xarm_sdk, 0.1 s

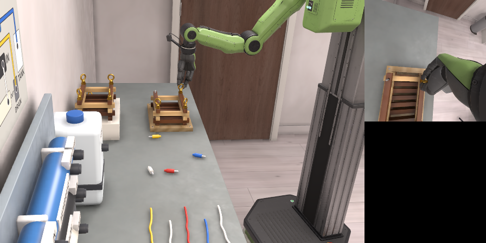R 601 -179 126, 37 45 -81, -49 -65 -58, 14, tips 16 34 123, 21 57 125, 3 69 127, -10 40 66. Base. Camera 1124 1483 784, -28 -86 -43, -96 29 5
arm.set_servo_cartesian([601.4, -179.4, 126.0, -144.4, -1.4, -37.7])
arm.set_gripper_position(125)
arm.move_thumb(16.4, 33.8, 122.6)
arm.move_index(21.1, 57.3, 124.7)
arm.move_middle(3.4, 68.6, 126.9)
arm.move_ring(-10.0, 40.1, 65.5)
base.move(0.0, 0.0, 0.0)

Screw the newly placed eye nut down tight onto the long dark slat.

arm.set_servo_cartesian([601.0, -178.3, 122.9, -144.7, -1.2, -37.7])
arm.set_gripper_position(266)
arm.move_thumb(13.4, 21.7, 124.6)
arm.move_index(23.1, 66.3, 125.7)
arm.move_middle(6.4, 67.6, 125.9)
arm.move_ring(-10.0, 40.1, 65.6)
